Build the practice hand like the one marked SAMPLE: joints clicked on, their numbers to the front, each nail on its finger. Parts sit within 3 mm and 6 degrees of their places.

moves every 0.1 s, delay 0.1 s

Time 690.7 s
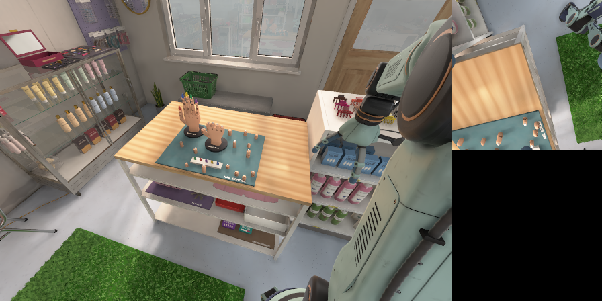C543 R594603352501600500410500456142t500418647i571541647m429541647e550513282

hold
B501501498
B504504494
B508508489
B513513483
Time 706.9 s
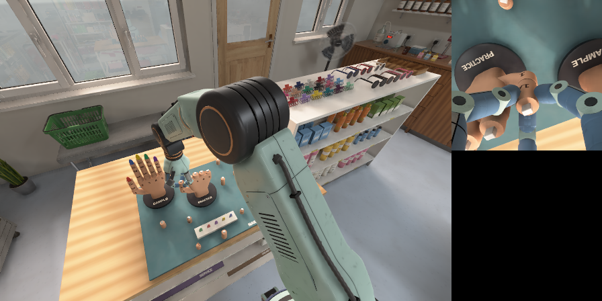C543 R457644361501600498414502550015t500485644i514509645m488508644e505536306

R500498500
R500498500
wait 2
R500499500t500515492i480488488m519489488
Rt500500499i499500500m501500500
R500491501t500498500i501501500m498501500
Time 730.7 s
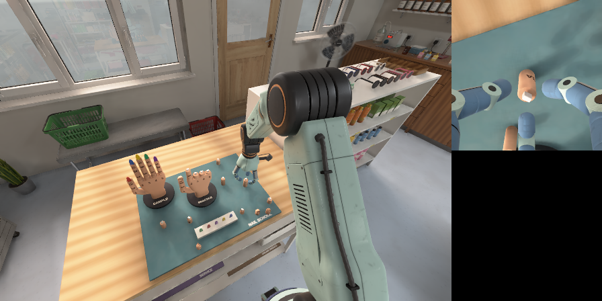C543 R524663380500600500465500406034t500475646i521513647m479512646e532537321

R500508500t500504500i496497500m503498500
Rt500504500i496498500m504498500
Rt500504500i496498500
R500500500t500504500i496498500m504498500
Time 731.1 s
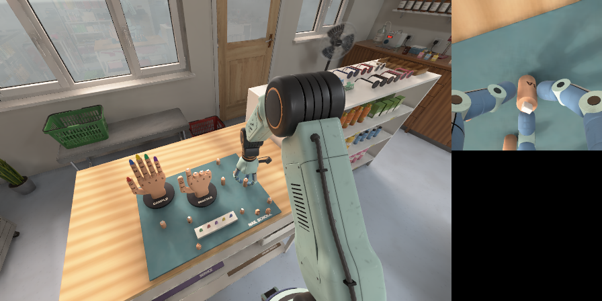C543 R524665380500600500465500406023t500481646i517510647m483510646e532538322

Rt500504500i496498500m504498500
Rt500504500i496497500m504498500
Rt500501500i499499500m500499500
Rt500506497i491495495m508495496
Rt500512493i483490489m516491490
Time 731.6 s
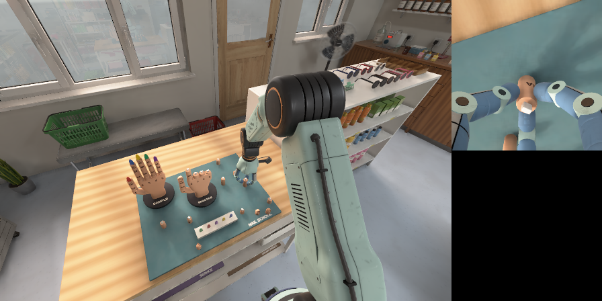C543 R524665380500600500465500406018t500483647i514508647m485509647e532538322

Rt500517491i479488486m521488487
R500500499
Rt500515492
hold
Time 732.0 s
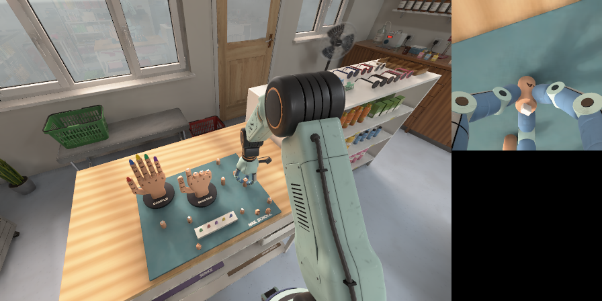C543 R524665380500600500465500406015t500485646i512507646m486508646e532538321

hold
R499492499
R496483496
R488475490500502500500
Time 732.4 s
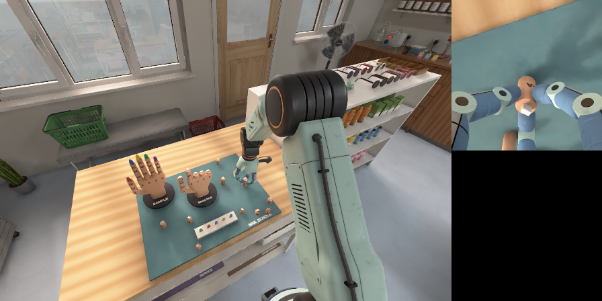C543 R523662379500600500465500406015t500485646i512507646m486508646e532536319

R480470485500505500500
R474468483500510500500
R469467482500515500500
R466467483500518500500
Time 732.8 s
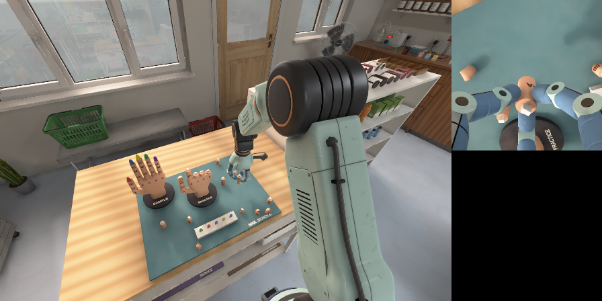C543 R512648372500600501452501412015t500485646i512507646m486508646e529528308

R465468484500519500500
R463469487500519500500
R462470490500519501500
R460470493500519501500
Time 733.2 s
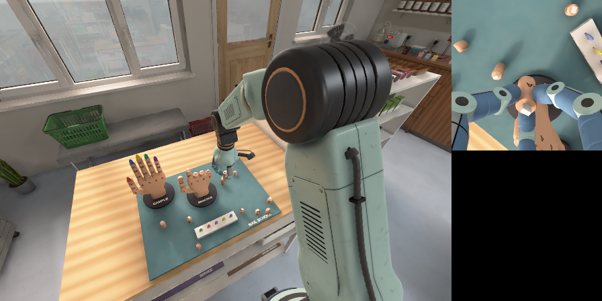C543 R496634366500600502429502430015t500485646i512507646m486508646e526523299

R460471495499518501500
R460472498499516501500
R462476500500513500500
R467481503500508500500
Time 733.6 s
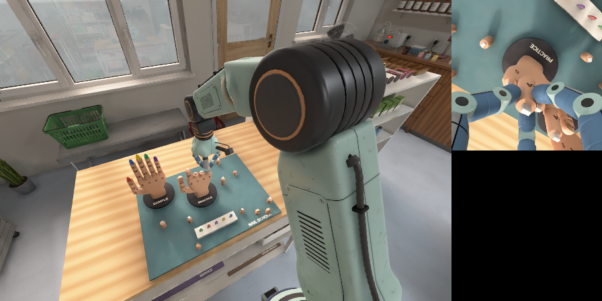C543 R479622365501600502414502448015t500485646i512507646m486508646e521523297

R474487504
R484496503500501501500
R491501502
R496503501
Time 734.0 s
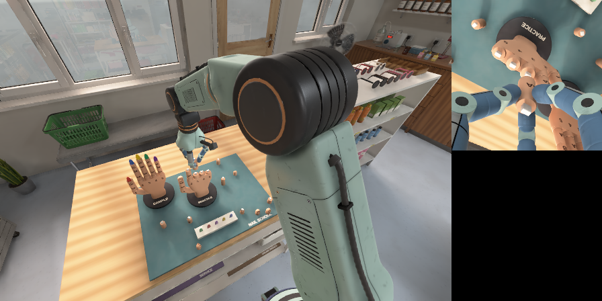C543 R471619367500600502413501451015t500485646i512507646m486508646e518525299

Ri481489488m521488487
R500500500
hold
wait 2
R500505500
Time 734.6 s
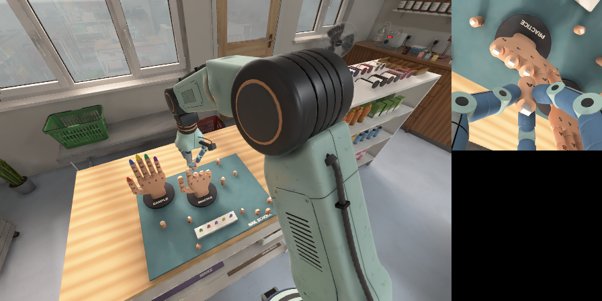C543 R471620367500600502413501451015t500485646i512507646m486508646e517525299

R500510500499500499500
R500513500
R500512500
R500511500500501500500
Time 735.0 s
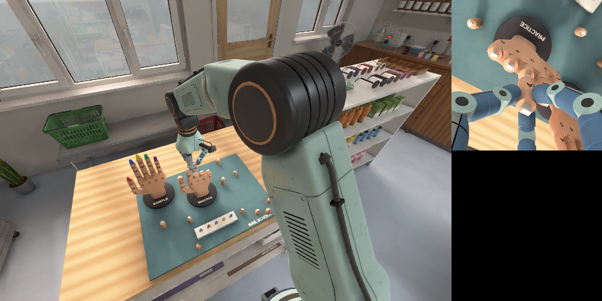C543 R471624367501600501413501451015t500485646i512507646m486508646e516527301

R500510500
R500509500
R500507500
hold
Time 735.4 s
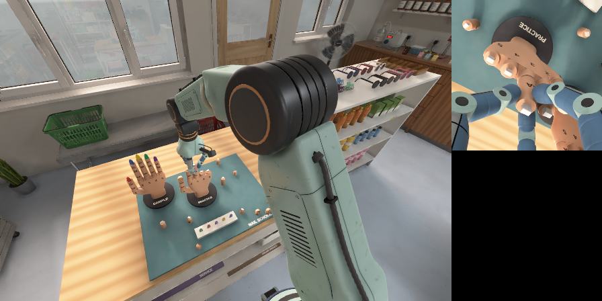C543 R471628367501600501412501452015t500485646i512507646m486508646e515527302

hold
hold
R500506500t499523486i473483479m529483477
R500508500t499528481i467480471m535480469
R500511500
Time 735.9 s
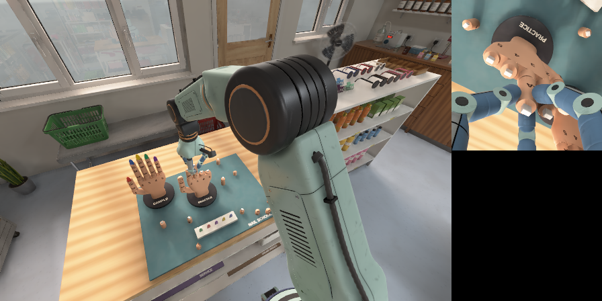C543 R471628367500600502412501452014t500485645i512507645m486508645e515528302

R500514500i467480471
R500515500i466480470m534480471
R500516500
hold
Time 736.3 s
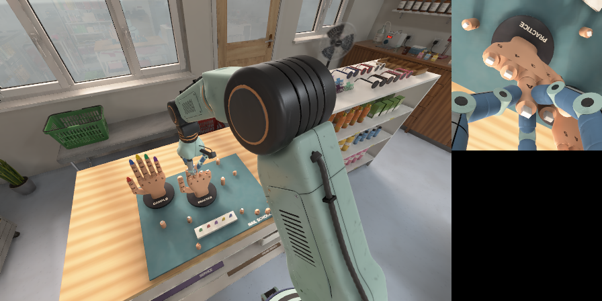C543 R471629367500600502412501452013t500486644i512507644m487508644e515528303

hold
R499509500
R499503500
R499500500
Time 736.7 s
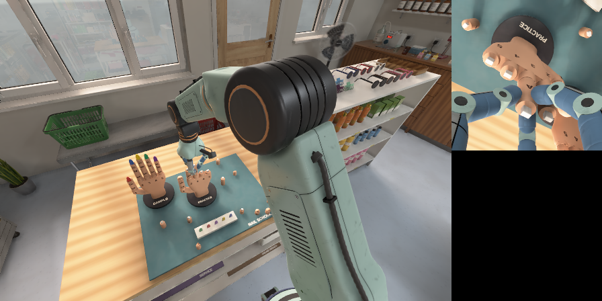C543 R471628367501600502412501452013t500486644i512507644m486508645e515528302

R500498500
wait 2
R500500500t500522487i473484479m527484480
R500499500t500508497i490494495m510494495
R501493501t500499500i501500500m499500500
R504487502t500497500i502501500m498501500
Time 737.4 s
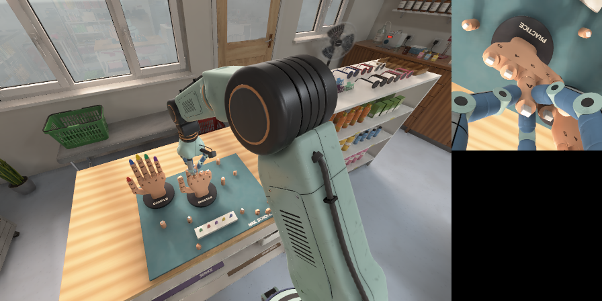C543 R471628367501600501412501452016t500485645i513507646m485509646e516527302

R512486507t500495499i503502499m497502499
R521493512500499500500t500489501i510506500m491505500
R530505518500497500500t500490501
R536515521500495500500t500493501
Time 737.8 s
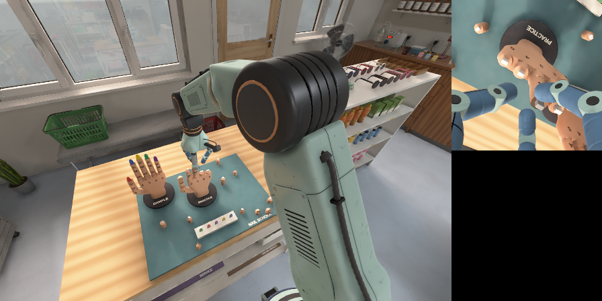C543 R477624371500600501413501451031t500476645i520511646m479512645e519526302

R537525522499494500500m497501501
R534532520499493500500t500498501
R528540517500493500500
R522545513500493500500
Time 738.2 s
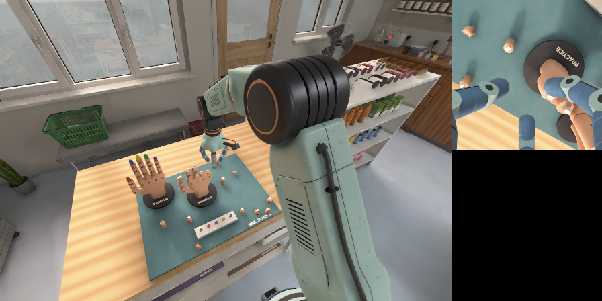C543 R493636379500600500418500443042t500471647i525514646m475515647e522531311

R514543507
R507539504501498500500
R503528502
R501518500
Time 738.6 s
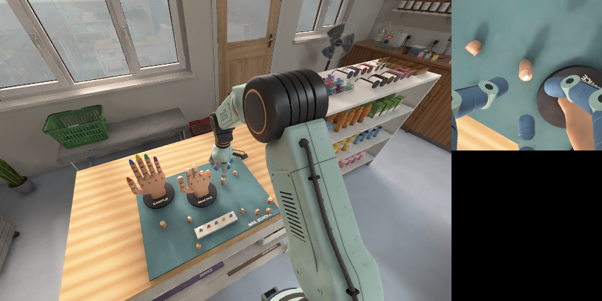C543 R498653382500600500422500438042t500471647i525514646m475515647e521538318

R500508499
hold
hold
hold
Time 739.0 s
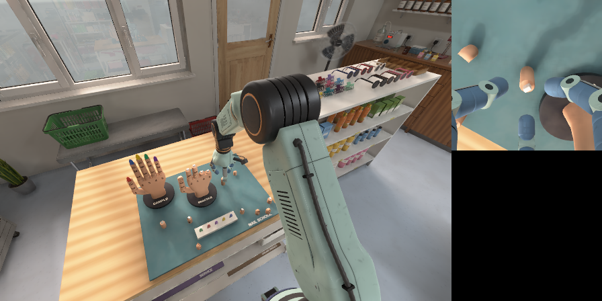C543 R498656382500600500421500438042t500471647i525514646m475515647e521539319

hold
R499508500t500506500i496498500m504498500
R499515500500499500500
R499519500t500506500m505497500
R500518500t500506500i496498500m505497500
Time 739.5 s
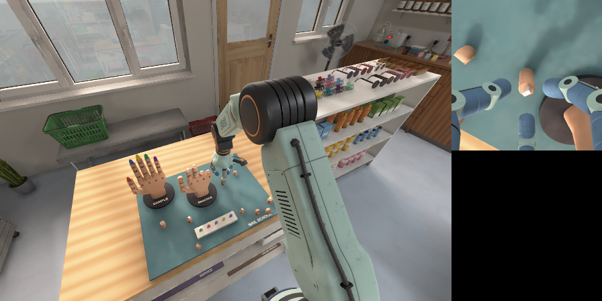C543 R498661382500600500422500437034t500476647i522513646m478513647e520541321

R500513500t500506500m504497500
R500508500t500506500i496498501m505497500
R500504500t500506500i496498500m505497500
Rt500506500i496497500m505498500
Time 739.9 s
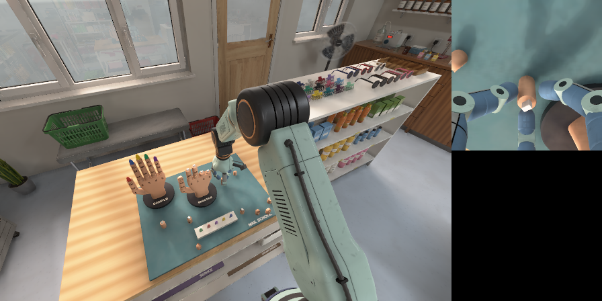C543 R498666382500600500422500437022t500483647i518511647m483510647e519544322

R500500500t500506500i495497500m505497500
Rt500501500i496497500m501500500
Rt500505497i495497497m506496497
Rt500511494i488493493m514492492
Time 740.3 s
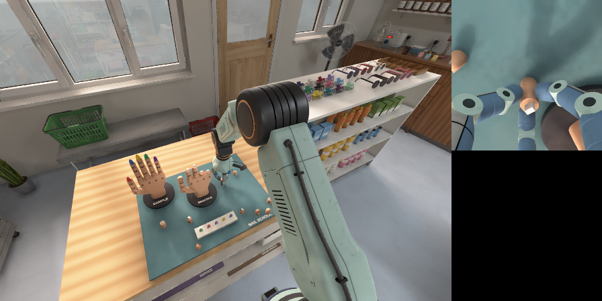C543 R498666382500600500422500437016t500486648i515509648m485509648e519543322

R500499499t500514493i485492491m517490490
R501492496
R503484492500502500500t500512494
R505481484500509500500t500511494
